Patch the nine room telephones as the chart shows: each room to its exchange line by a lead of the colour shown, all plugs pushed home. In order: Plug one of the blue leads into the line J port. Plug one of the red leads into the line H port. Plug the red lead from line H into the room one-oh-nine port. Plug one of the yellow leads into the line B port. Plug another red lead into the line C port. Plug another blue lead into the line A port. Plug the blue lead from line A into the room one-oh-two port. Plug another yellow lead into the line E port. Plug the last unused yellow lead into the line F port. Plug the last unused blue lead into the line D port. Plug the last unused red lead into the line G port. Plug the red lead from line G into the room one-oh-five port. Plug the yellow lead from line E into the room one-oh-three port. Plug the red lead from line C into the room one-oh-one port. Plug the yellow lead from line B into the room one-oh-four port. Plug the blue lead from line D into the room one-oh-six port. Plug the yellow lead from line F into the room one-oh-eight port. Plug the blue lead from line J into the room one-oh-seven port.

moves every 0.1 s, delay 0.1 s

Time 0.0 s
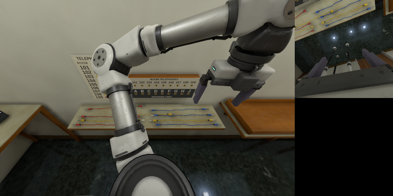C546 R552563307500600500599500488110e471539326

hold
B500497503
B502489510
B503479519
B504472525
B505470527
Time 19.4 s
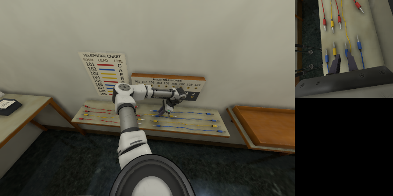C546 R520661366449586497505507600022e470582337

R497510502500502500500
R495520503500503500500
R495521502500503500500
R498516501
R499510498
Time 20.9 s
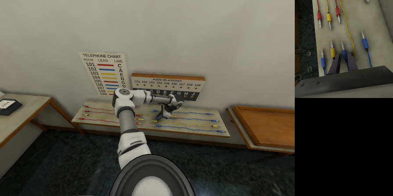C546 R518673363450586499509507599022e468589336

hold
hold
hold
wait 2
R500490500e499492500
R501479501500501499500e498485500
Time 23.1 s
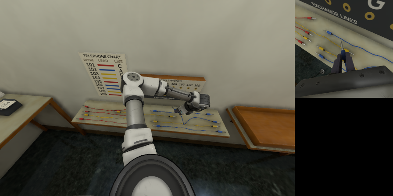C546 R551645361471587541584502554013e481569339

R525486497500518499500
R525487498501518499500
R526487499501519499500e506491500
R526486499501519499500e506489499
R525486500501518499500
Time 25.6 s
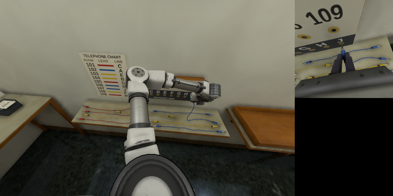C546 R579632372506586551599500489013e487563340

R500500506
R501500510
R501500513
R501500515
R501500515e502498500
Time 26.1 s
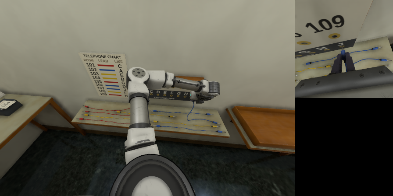C546 R579632375506587549599500490013e488564340

R501501518
hold
hold
R500501507
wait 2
R500501504501500500500
R499501501500500500514
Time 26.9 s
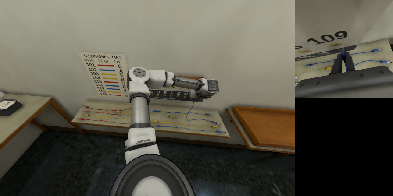C546 R580632378506587549599500489013e488564340

hold
R499501500
R500500500
hold
hold
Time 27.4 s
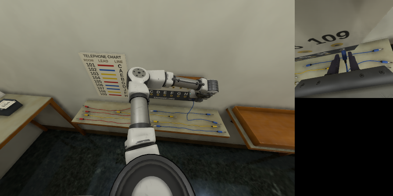C546 R579632378506587549599499489027e488564340

hold
R499486492
R496475485500501500495
R483480484500507500500e475485492
R470494489500514500500e458493489
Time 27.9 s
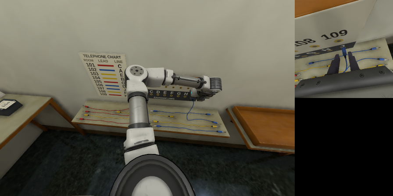C546 R576625373508587549599500485022e483560338

R461507493500517500500e448502486
R459513496500518500500e445506482
R458515497500518501500e446508479
R458516498500518501500e448510476
R459516498500518500500e451510473
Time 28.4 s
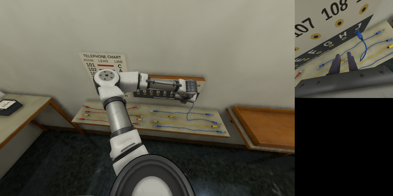C546 R557630370521587545590500457022e460562331

R459516498499518500500e454510470
R459515499500519500500e458508468
R458516499500519500500
R458516499500518500500
R458515499500518501500
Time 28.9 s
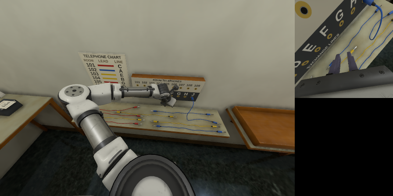C546 R533640370537587534568499427022e432568311

R458514499500518501500
R458514499500518500500e478512471
R457515500500519500500
R457515499500519501500
R458514499501519501500
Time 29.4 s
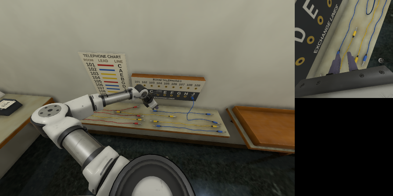C546 R513646369545587521543499410022e422573299

R458514499501518500500e490521482
R458514499500518500500
R458514499500519501500
R459515499500519501500
R460517499500518501500e500514497
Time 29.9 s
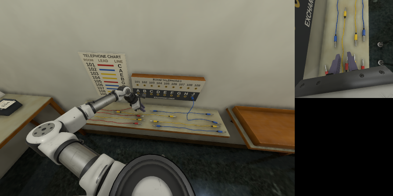C546 R488654369550587504507500400022e417588288

R465521499500516501500e501512499
R473522499500512500500e502512501
R486515499500507500500
R495505500
hold
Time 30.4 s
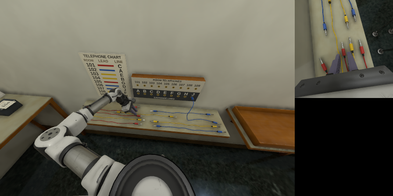C546 R477662368550586494489500401022e417593288

R500500500
R501502500
R505512500500500501500
R509522500
R508524499
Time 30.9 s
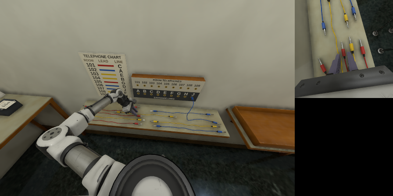C546 R478666369549587495489500401022e418594289

R504520499e503508503
R501514500
R500508500
R500504500
hold
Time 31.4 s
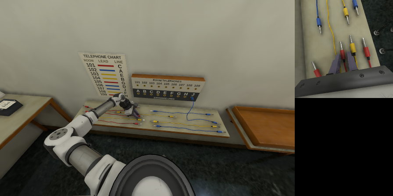C546 R480673369549587495489501401022e419599290

hold
R500503500499500500478
hold
hold
hold
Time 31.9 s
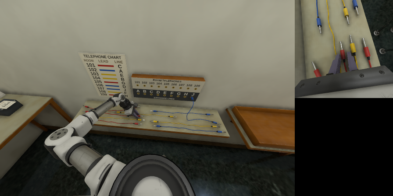C546 R480673369550587495489500401021e419599290

hold
hold
hold
hold
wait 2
R500492498
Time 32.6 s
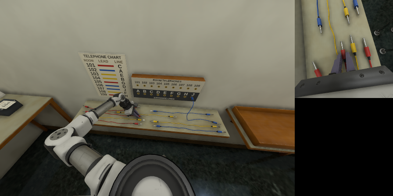C546 R480673369550587495489501401013e419599290

R502481498499499501500
R513475498500493500500e495484496
R524475497500485499500e494483493
R532478496500482499500e494484492
R535480495501481499500e497483497
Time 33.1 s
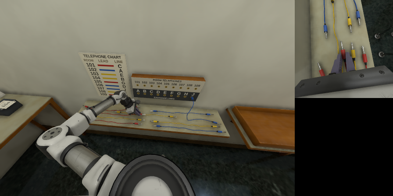C546 R485664368549587500500500400013e417593289

R536483495500481499500e499483501
R536484495500481499500e501481505
R537485495500481499500e502478510
R537485495500481499500
R537485495500481499500
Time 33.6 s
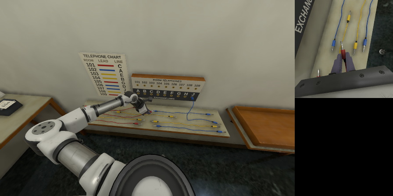C546 R506654364546587519538500407013e418580291

R537485495500481500500
R537486496500481500500
R537486496500481499500
R538486496500481499500
R538486496500481499500e524501533
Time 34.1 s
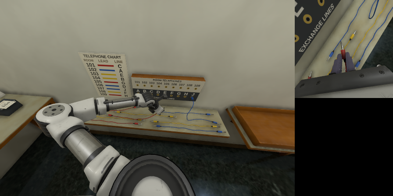C546 R523648362538586533564501423013e424575301

R538486497500481499500e530501536
R537487497500481499500e535501537
R537487498500481500500
R537486500500481500500
R538486501500481499500
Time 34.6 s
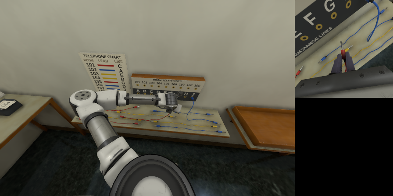C546 R543640360525586544586500450013e440576320

R538487503500481499500e552496532
R535488507500481500500e553495528
R531489511501483500500e547495521
R523493514501487500500e535497514
R514495516500492500500e523500508
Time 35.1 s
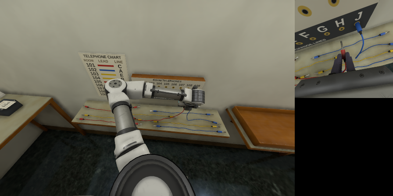C546 R562633363509586550598500482013e467574336

R507497511e509498503
R502500504500499499500e502499500
hold
hold
hold
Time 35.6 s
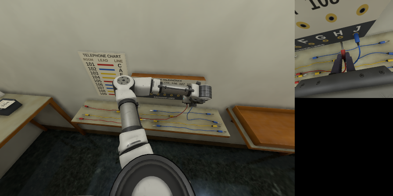C546 R566631368506586551599500490013e473572338

R500499504
R500498508500500501500
R500499509
R501500508
R501500508
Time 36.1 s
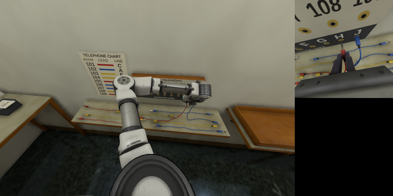C546 R566631370505586551599500490013e473572338

R501500507
R500500504
R500500502
hold
hold
R500500505
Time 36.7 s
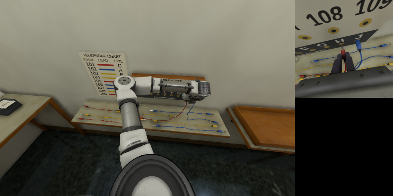C546 R567631373505586551599500489013e474573338

R501500510
R501500513
R501500514
R501500515e501497500
R501501516
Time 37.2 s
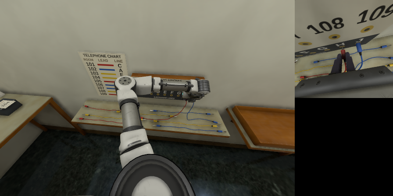C546 R567630377505587550599500489013e475573339

R500501512
hold
hold
R500500504
R500500501501500500514
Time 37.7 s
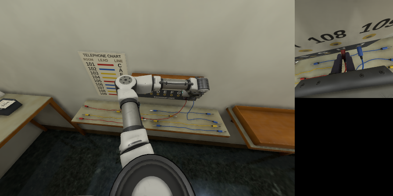C546 R567630379505587550599500489013e475572339

R500500500
hold
hold
hold
hold
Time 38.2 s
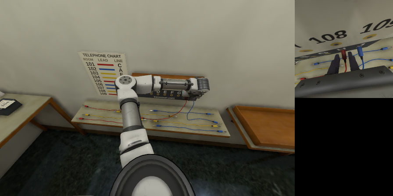C546 R567630378505586550599501489027e475572338

hold
hold
R499486492
R496474485500498500496
R485481484500492499500e492488496
R473497486499486500500e486493495
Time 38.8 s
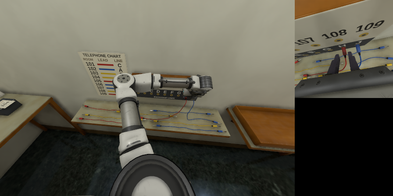C546 R566623374504586551600500492027e474570338

R465510491500483500500e483499494
R463516494500482500500
R463519496500481500500
R464519496499481500500
R464519496499482500500e485508494
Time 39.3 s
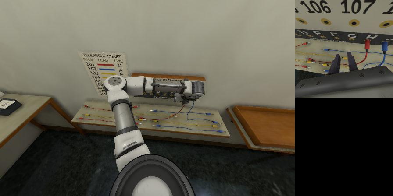C546 R545631370487586548596500527023e463572334

R463519497500482500500e484507493
R463518497500482500500e482508492
R462519497500482500500e482509491
R462518497500482500500e484509491
R463517497500482500500e482510490
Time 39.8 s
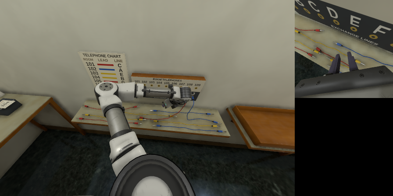C546 R527640369473586542584499554023e456575331

R463517497500482500500e484511490
R462518498499482500500e483512489
R462516498499482500500e483510488
R462517497500482500500e483511487
R463518497500482500500e484511487
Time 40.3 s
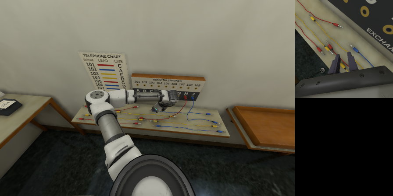C546 R507649367461587531561500579023e446581325

R464519498500482500500e486509488
R469522498500484500500
R476523498500488500500
R487515499500493501500
hold
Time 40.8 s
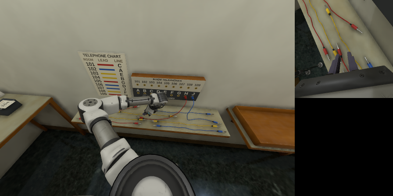C546 R491660366454587519537499593023e439588319

R500500500500500500500
hold
R499502500500499500500
R494511496500493500500
R488519493499488500500
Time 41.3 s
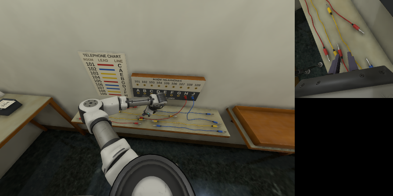C546 R490662366453587517533500595023e438590318

R489521495499491500500
R495518498500496500500e500507499
R500512502
R501505505
R502506506
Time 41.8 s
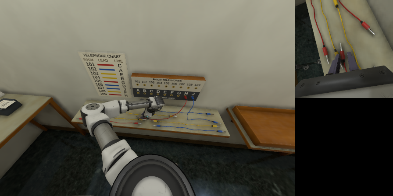C546 R487669365451587512524500597023e439594318

R502508507
R502511504
R502513503500500499477
hold
R501513500
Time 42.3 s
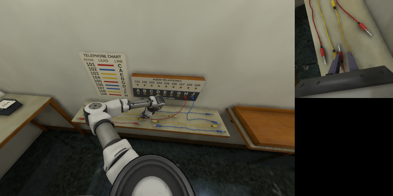C546 R488670368450586512524501597023e441595320

hold
hold
hold
hold
hold
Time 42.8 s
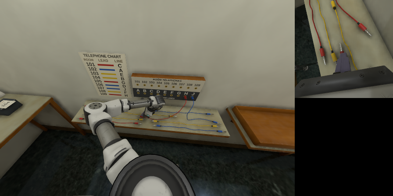C546 R488669368450586512524500597000e441595320

R500502501500500500500
hold
hold
hold
hold
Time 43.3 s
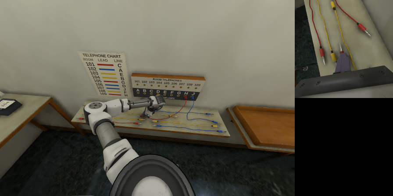C546 R488669368450585512524500597000e441594320

hold
R500502500
R500500500500500500500
hold
hold
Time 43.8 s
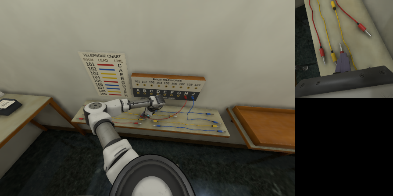C546 R488669368450586512524500597000e441594319

hold
R500500500500500500529
hold
hold
hold
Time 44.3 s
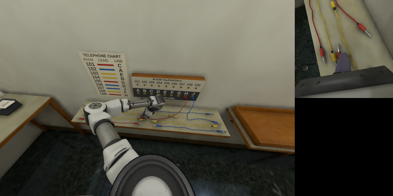C546 R488669368450586512524500597000e441594319

hold
hold
R500501500
hold
R500501500500500499500
R501501499499500497500
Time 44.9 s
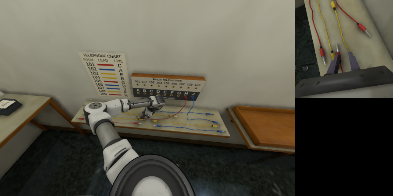C546 R488669368450586512524500597029e441594320

R501498498
R502491498
R504483499
R506479499
R506482498
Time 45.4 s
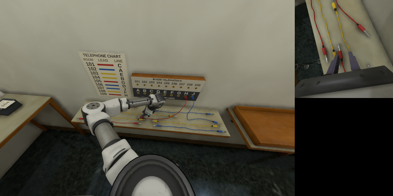C546 R489664367452587512524500597029e440593319

R504490499
Re501494502
hold
hold
R494511497500499500494
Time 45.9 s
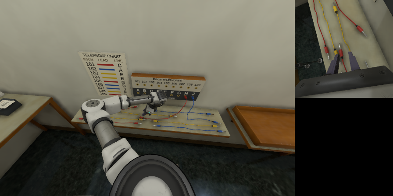C546 R490660367452587512524500597029e440590320

R489522494501498501500
R491524494
R496519497500499500500
R499512502
R501506506
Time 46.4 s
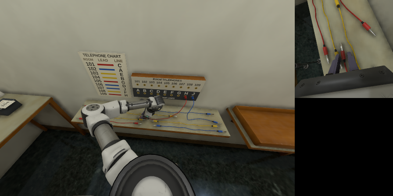C546 R487669366451586511521500598023e439595318

R501507506
R501509506
R501512505
R501514503500500499476
hold
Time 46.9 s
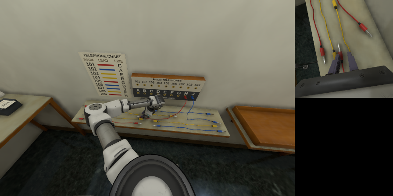C546 R488669369450586511521500598023e441596320

hold
hold
R500515500
hold
hold
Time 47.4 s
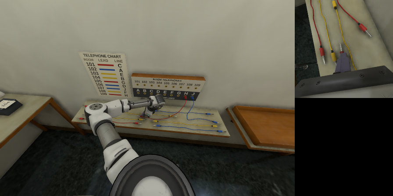C546 R488669369450586511521500598000e441596320

hold
R500502501500500500500
hold
hold
hold
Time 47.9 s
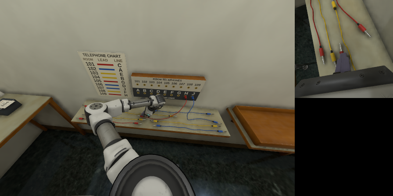C546 R488669368449585511521500598000e441596319

hold
hold
R500501500
hold
hold
hold
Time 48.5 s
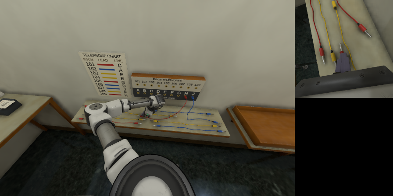C546 R488669368450586511521500598000e441596319

R500500500
hold
hold
hold
hold
R500500500500500500529
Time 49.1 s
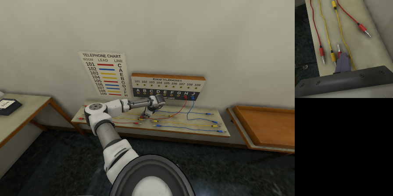C546 R488669368450586511521500598000e441596319

hold
hold
hold
hold
hold
